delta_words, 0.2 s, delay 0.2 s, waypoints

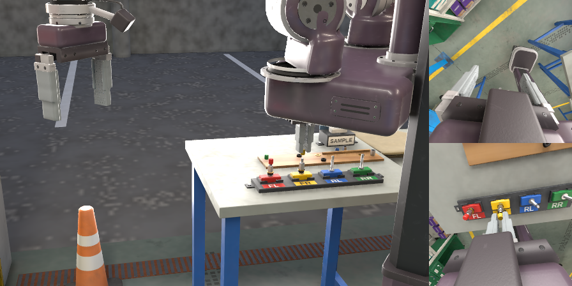R 245 457 1294, 0 100 1, 97 0 25, 12. L -208 205 767, 0 100 0, 53 0 85, 94. Base. Camera 562, 0 33 94, 100 -1 0

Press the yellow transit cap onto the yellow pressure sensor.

R down 16 tipaway 0 close 11 L right 0 tipaway 0 B500500500
